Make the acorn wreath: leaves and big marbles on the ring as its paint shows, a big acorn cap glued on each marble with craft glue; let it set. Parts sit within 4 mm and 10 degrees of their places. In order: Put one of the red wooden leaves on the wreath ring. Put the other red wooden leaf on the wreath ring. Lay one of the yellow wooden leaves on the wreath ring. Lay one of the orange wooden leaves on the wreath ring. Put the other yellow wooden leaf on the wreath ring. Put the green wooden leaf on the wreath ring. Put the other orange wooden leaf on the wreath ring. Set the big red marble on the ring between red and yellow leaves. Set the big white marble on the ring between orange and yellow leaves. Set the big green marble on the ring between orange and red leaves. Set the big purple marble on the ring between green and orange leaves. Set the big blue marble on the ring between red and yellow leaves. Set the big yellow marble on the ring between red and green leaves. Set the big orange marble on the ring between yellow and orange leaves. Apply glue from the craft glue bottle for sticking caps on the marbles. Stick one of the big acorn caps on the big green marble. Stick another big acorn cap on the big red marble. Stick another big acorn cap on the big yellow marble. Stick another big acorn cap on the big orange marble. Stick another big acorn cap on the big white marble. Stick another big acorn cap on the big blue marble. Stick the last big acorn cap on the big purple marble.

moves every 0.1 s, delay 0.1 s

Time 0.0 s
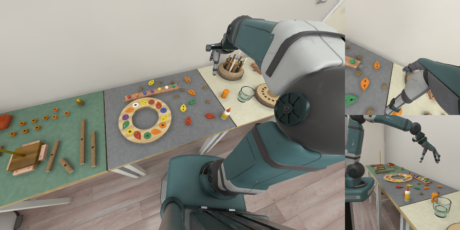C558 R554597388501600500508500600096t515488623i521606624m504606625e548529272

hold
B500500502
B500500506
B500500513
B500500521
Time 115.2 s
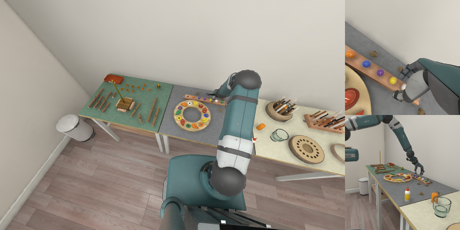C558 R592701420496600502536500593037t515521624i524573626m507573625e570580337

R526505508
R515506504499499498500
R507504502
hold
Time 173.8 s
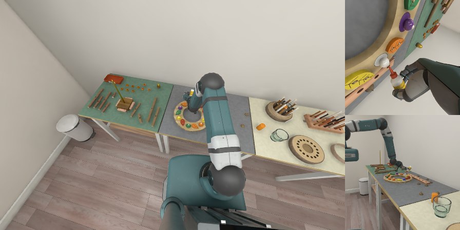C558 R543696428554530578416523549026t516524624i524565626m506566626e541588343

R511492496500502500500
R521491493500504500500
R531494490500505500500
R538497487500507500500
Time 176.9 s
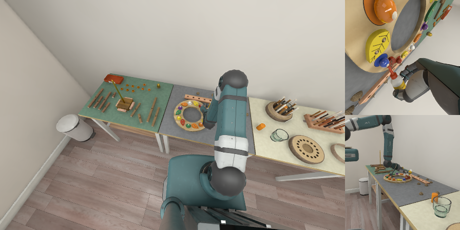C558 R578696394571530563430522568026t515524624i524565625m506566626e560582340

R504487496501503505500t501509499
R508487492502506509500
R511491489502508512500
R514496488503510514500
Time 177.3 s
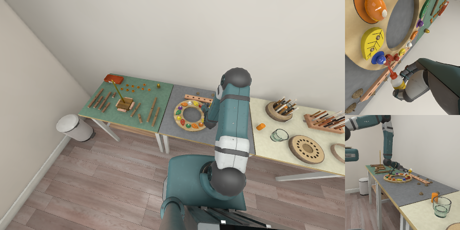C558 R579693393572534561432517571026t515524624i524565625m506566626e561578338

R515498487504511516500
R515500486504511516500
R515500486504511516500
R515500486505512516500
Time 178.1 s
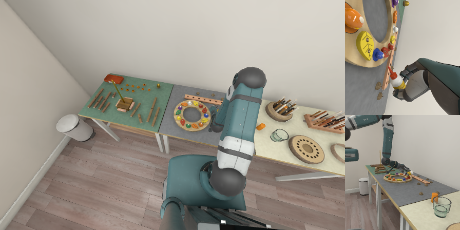C558 R591693381567560544458482589026t515524625i524565625m506566626e571575334

R515500486506512514500
R516501486506512514500
R516501485506512514500
R516501485507512514500
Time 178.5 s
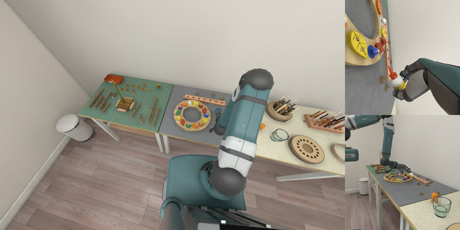C558 R597693375560570539479467592026t515524625i524565625m506566626e576575332

R516501485507512514500
R515501486507512514500
R515501485507512514500
R516501485508512514500
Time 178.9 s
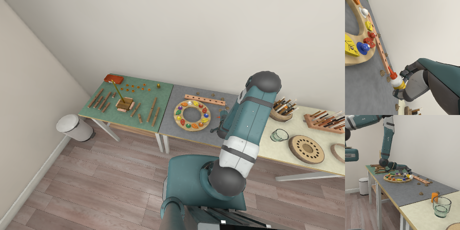C558 R603694369551578537502456590026t515524625i524565625m506566626e582576330

R516501485508512514500
R516501485508512513500
R516501485509512513500
R516502485509512513500t502509498
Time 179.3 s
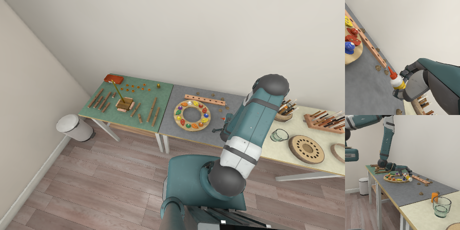C558 R608695363541583538527449582026t515524625i524565625m506566626e588577327

R516502485509512513500
R515502484510512512500
R515501484510512512500
R515502484510512512500
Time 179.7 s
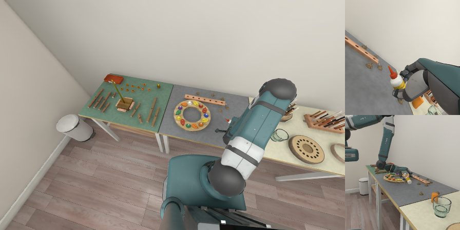C558 R614696357533584543550446568026t516524625i524565625m506565626e594579324

R516502484510512512500
R515502484510512512500
R515502485511512511500
R515502484511512511500
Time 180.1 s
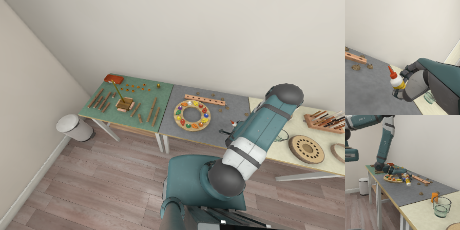C558 R620697351526583550570448549026t516524625i524565625m506565626e600582321

R515503484511512511500
R515503484511512511500
R515502484512512510500
R515502484512512510500
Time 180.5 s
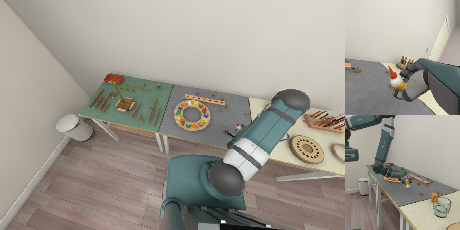C558 R626698345522578559585455528026t516524625i524565625m506565626e606585317

R514503484512512510500
R514503484513512510500
R514503483513512510500
R514503483513512509500
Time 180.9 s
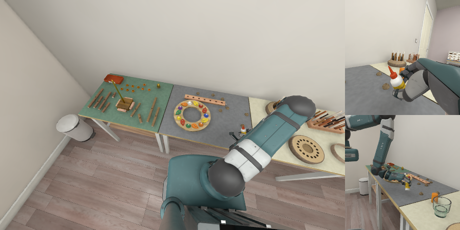C558 R631698339522569569593465506026t516524625i524565625m506565626e611588313

R515503484513512509500
R515503484513512509500
R514503484513511509500t500509498
R514503483514511508500
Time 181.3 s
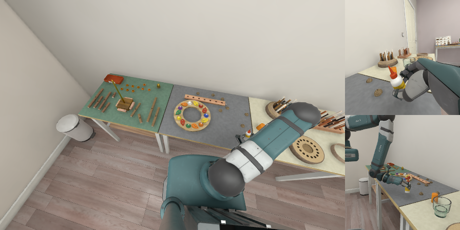C558 R637699333525558577597479484026t516524625i524565625m506565626e616591308

R513505484514511508500
R512508485513510507500
R511509488511508506500
R506509492506505503500
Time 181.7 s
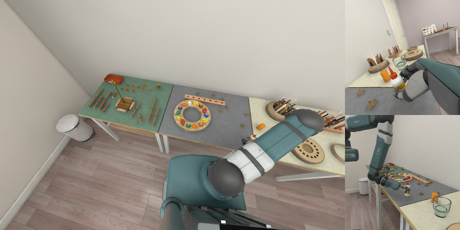C558 R643701327531546583594495467026t515524624i524565625m506565626e620596303

R503507497502502501500
R500506499
R500506499
R500506499
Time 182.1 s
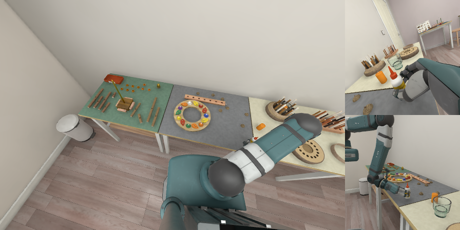C558 R645704326534542584593500463026t515524624i524565625m506565626e621600302

R500506500
R500506500
R500506500
R500505500
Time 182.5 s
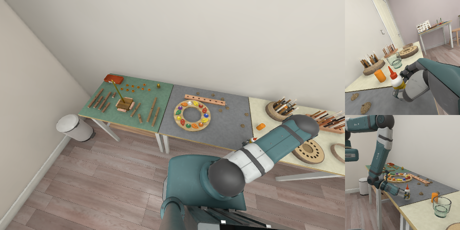C558 R645707325534542584593500463026t515524624i524565625m506565626e622603302

R500505500t500507499i500496499m500497499
Rt500502500i500499500m500499500
Rt500499500i500501500m500501500
Rt500497500i500503500m500503500
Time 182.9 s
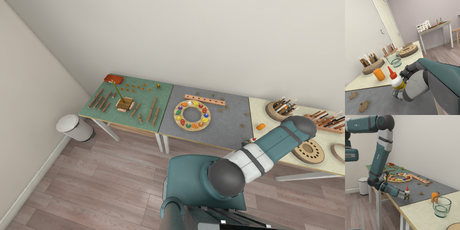C558 R645708325534542584593500463027t515523625i524565626m506566626e622605303

Rt500495500i500505500m500505500
Rt500487499i500516499m500515499
Rt500491500i500513500m500513500
Rt500495500m500508500
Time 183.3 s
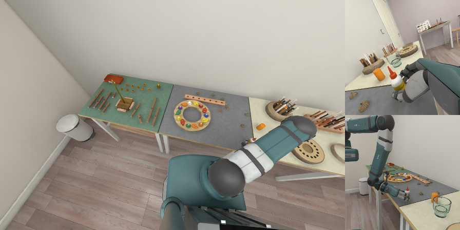C558 R645708325534542584593500463040t515518625i524572626m506572626e622604303

hold
Rt500501500
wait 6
R496496492500501500500
R493492483500503500500
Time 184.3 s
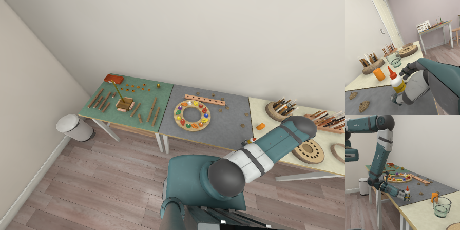C558 R645708325534542584593500463053t515513624i524581626m506580626e622604303

R490488476500504500500
R488486473500505500500
R490488476500505500500
R493491483500504500500
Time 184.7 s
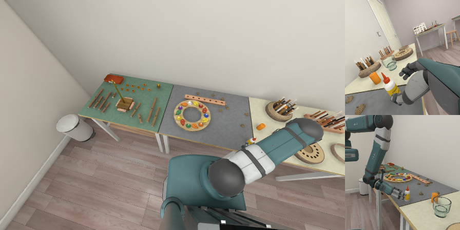C558 R641704317538542582591500458053t515513624i524581626m506580626e624602298

R496495491
hold
hold
hold
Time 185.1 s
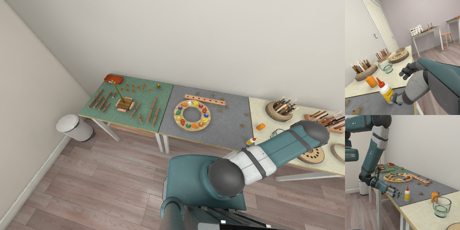C558 R639702312541542581589500455053t515513624i524581626m506580626e625601296

Ri499501500m500499499
Rt500494501i498507501m500489495
Rt500485501i495516501m499473480
Rt500479499i493520499m500467462
Rt500481498i494517497m501477458
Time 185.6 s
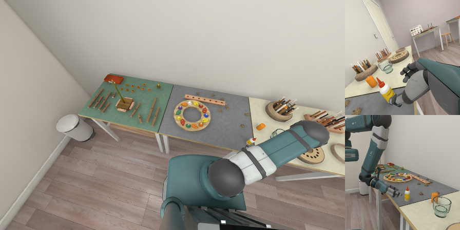C558 R639702312541542581589500455059t515503626i521593627m505560613e625602296

Ri496509497m501490470
hold
Rm500499495
hold
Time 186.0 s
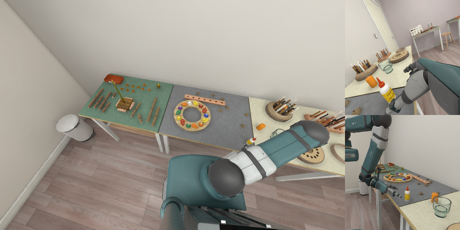C558 R639702312541542581589500455071t515488623i516605624m506544576e625602296

hold
R500491500
R501480502
R502467507498498500500
R504460514494495501500
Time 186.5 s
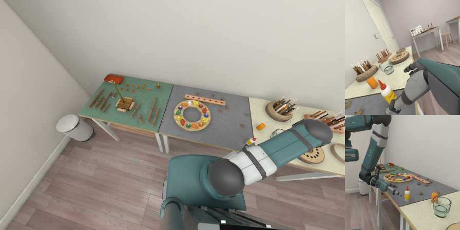C558 R639698312541542581589500455072t515488623i516605624m506543575e624597295

R507463524490492501500
R510474533487489501500t500510502i499490502
R511485538486487501500t500516500i499482498
R511493538485487501500t500515499i500484497
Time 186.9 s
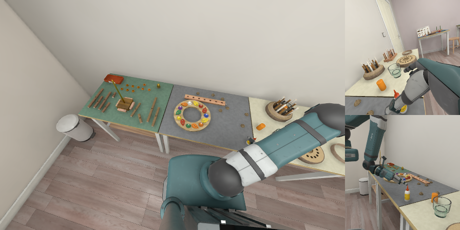C558 R642684321532553579594496465069t515490623i515603624m506543575e614574296

R511496538485487500500t500511494i500487489
R511497539485487500500t500511488i501488485
R511498540485487500500t501511484i501491487
R511498539486487500500t500505491i501497493
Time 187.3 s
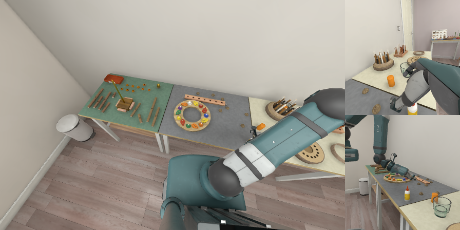C558 R646683336517569570598491485039t515509619i515581615m506543575e605563299

R511498539486487500500t500504493i500499498
R511498539486486500500t500503498i500498499m500500499
R511498540486486499500t500502498i500499500
R511499540486486499500t500502499i500498499
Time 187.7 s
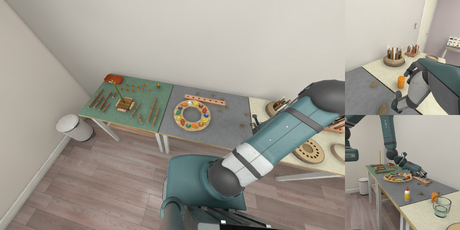C558 R650683352505582557599490506029t516516607i516576607m506544574e600560302

R511499540486486499500t500500499i500501500
R511499540487486499500m500500501
R510499540487486499500
R511501540487485499500
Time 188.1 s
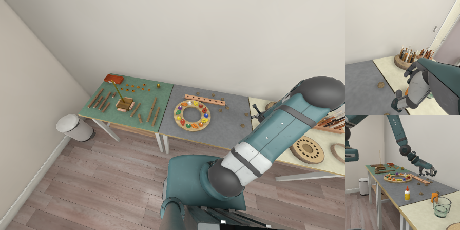C558 R655683368496592540596492528027t516517606i516576607m506543574e598562307

R511510541488485499500
R510521539489486499500
R507536531491489499500
R505546521494492499500
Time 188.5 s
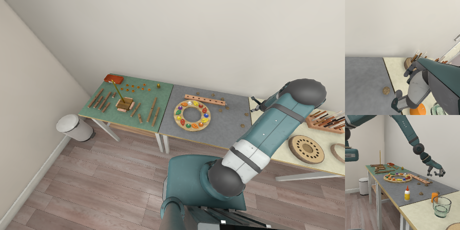C558 R659687384491597521588497548028t516517606i516576607m506544575e599571314

R503550510497496499500
R501546504
R500535500
R500523500
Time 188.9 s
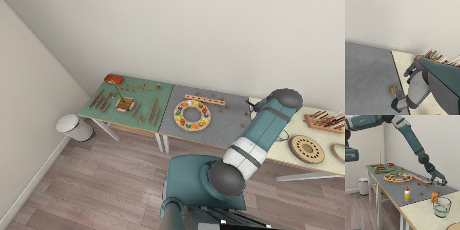C558 R660706389490598514584500555028t516517606i516576607m506544575e603588321

R500511499500500500500
hold
hold
hold
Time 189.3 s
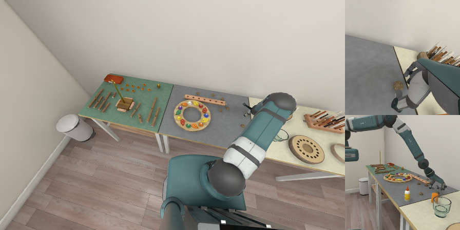C558 R660712389490598514584500555028t516517606i516576607m506544575e604593322

R502505501
R504510502
R504513502
R502513501t501505500i501495500
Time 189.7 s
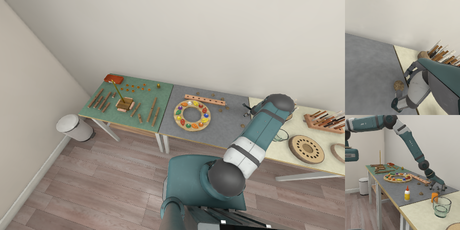C558 R661715390490598514584500555028t516517606i516576607m506544575e605596322

R501512500
R500510500
Ri500495500
Rt500501500
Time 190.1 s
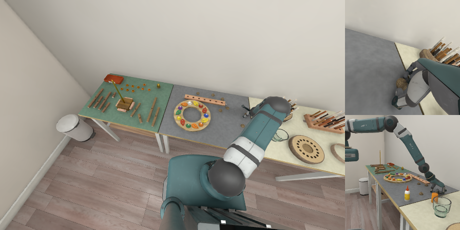C558 R662719390490599514584500555021t517522606i517572607m506544575e605600323

R500500500t500501500i500496501
Rt499496500i500496501
Ri501495500
Ri501495500
Rt500499500i501495500
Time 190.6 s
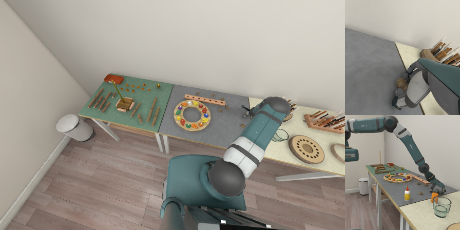C558 R662720390491598514584500555020t516520606i517566608m506543575e606601323

Ri500495500
Ri500495500
Rt500501500i500499499
Rt500504499i500497498m500500497
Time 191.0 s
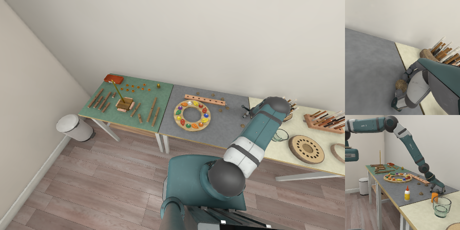C558 R662719390491598514584500555019t516519607i518561609m506543575e606601323

Ri501497498
Rt500504499m500500497
Rm500500497
Rm500500497
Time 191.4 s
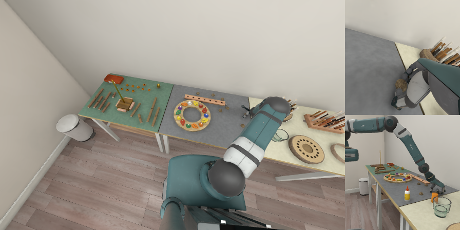C558 R662719390491598514584500555018t517521607i518563609m506544571e606601323

Rt499502499m500500497
hold
Rm500500497
hold
R500500500
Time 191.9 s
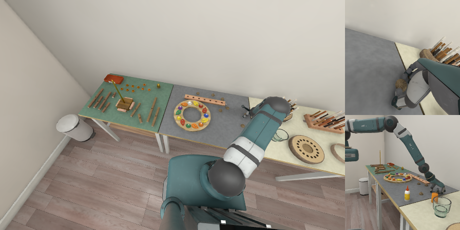C558 R662719390491598514584500555018t517521607i518563609m506544567e606600323

R500496500
R499490500
R495481499
R488476498501499499500
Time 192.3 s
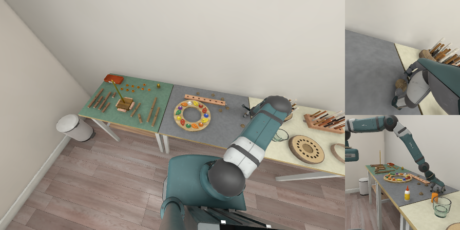C558 R661717390490598514584500555017t517521607i518563609m506544566e605599323

R473476494500497500500
R459480491500496500500
R449486489500494500500
R445493489500494500500
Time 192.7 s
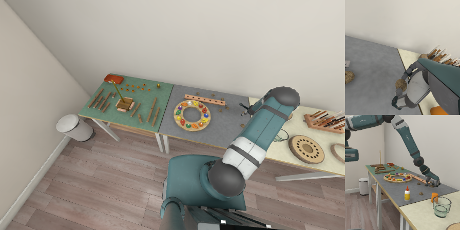C558 R649708387491598515581499558017t517521607i518563609m506544566e601586322

R444498489499493501500
R444500489499493501500
R443500489500492501500
R443499489500492500500
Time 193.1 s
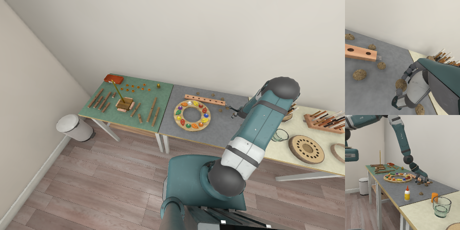C558 R626707382489598514575499566017t517521607i518563609m506544566e593576323

R443499489500491500500
R444500489499491501500
R443500490499491501500
R443500489500490501500
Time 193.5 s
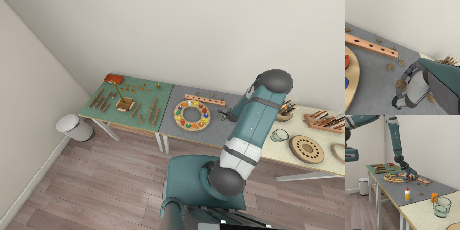C558 R604706377488599512566499575017t517521607i518563609m506544566e584571326

R443499489500489500500
R443499489500489500500
R442500490500488501500
R442500489500488501500
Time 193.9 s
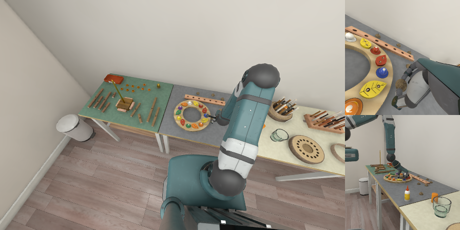C558 R581706372486599510554499584017t517521607i518563609m506544566e573568329

R442499489500487501500
R443499489500486500500
R443500489500485500500
R443500489500485501500
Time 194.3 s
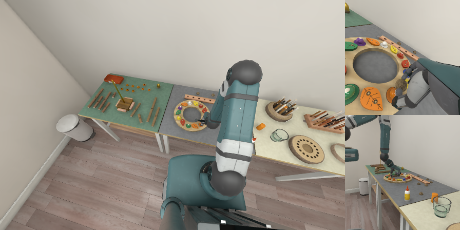C558 R558706367485599507537499593017t517521607i518563609m506544566e560567332

R446501490500486501500
R452502490500488501500
R465504493500491501500
R478505496499494501500
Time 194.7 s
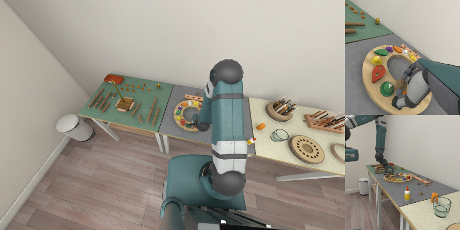C558 R538706362483599504519499598017t517521607i518563609m506544566e546567333

R489503498
R495501499500499500500
hold
hold
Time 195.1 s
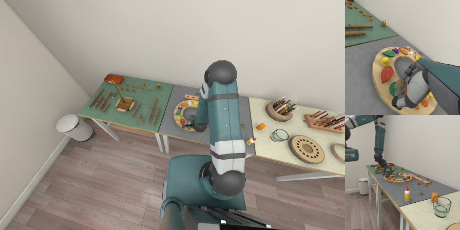C558 R534707362483599503515499599017t517521607i518563609m506544566e542568334

R499504500
R499507500
R500509500500500500500
R500508501
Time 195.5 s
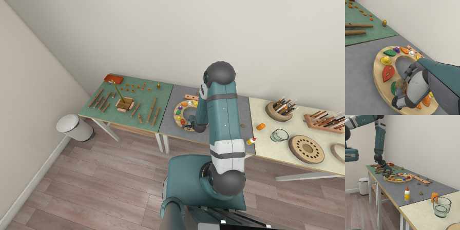C558 R534709362483598503515500599017t517521607i518563609m506544566e542570335

R500506500
R500504500t499501499i500496498
R500502500i500499500
Rt500499500i500501500
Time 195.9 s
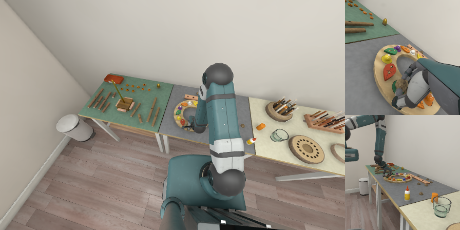C558 R534712362483598503515500599018t516521607i518563609m506544566e542572336

Rt500497500i500503500
Rt499494501i500506500
Rt499491505i498515499m500500504
Rt499496501m500500506
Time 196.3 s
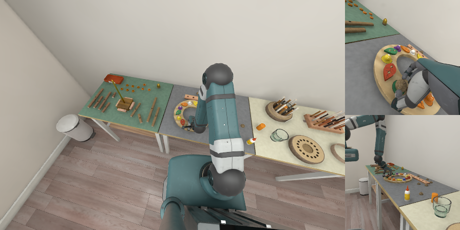C558 R534712362483598503515500599024t516517607i518567609m506544566e542573336

Rt500500499m500500506
Rm500500504
R500500499
R500500498m500500502
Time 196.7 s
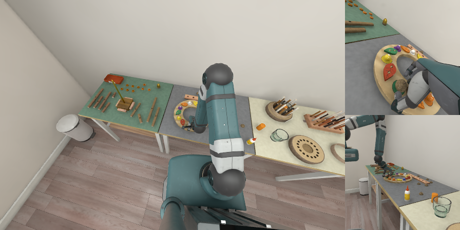C558 R534712362483598503515500599031t515515608i516579608m506543573e542573336

R500500498
hold
hold
R501492500
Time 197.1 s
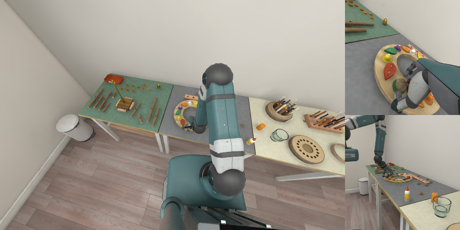C558 R534712361483598503515499599031t516515607i516579608m506543574e541573336

R505484502500502500500
R516479508500506501500
R529481515500511502500
R539486520501514503500
